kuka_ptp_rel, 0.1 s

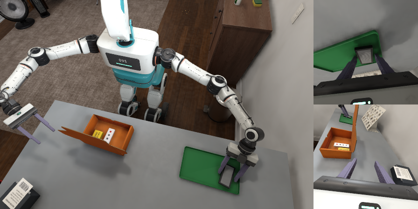R joints 102 48 -100 56 -31 68 -82, 644 -237 158, 30 78 -55, 95 -25 17, 70. L joints 77 74 -72 39 114 -66 -54, 541 694 22, 62 -13 -78, 20 98 0, 71. Torso joints 212. Base. Camera 731 398 934, -46 -17 -87, -29 96 -3

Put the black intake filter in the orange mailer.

L: PTP_REL {A1 -0.04, A2 -0.04, A3 0.03, A4 -0.16, A5 0.09, A6 0.02, A7 -0.16}
L: GRIP(68.5)
